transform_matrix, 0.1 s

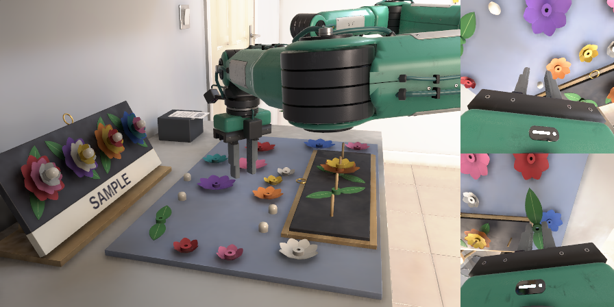R 544 -260 139, 0 0 -100, 25 -97 0, 18. L 618 113 87, -1 0 -100, -64 -77 0, 30. Base. Camera 390 943 418, 28 -90 -33, -96 -29 -2
right matrix: 0.969 0.247 0.000 0.544 0.247 -0.969 0.002 -0.260 0.000 -0.002 -1.000 0.139; gripper: 0.018
left matrix: 0.769 -0.639 -0.008 0.618 -0.639 -0.769 0.005 0.113 -0.009 0.001 -1.000 0.087; gripper: 0.030
base: 0.000 0.000 0.000

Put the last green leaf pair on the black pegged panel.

right matrix: 0.943 0.331 -0.001 0.512 0.331 -0.943 0.003 -0.235 0.000 -0.003 -1.000 0.133; gripper: 0.014
left matrix: 0.667 -0.745 -0.005 0.655 -0.745 -0.667 0.007 0.149 -0.008 -0.001 -1.000 0.083
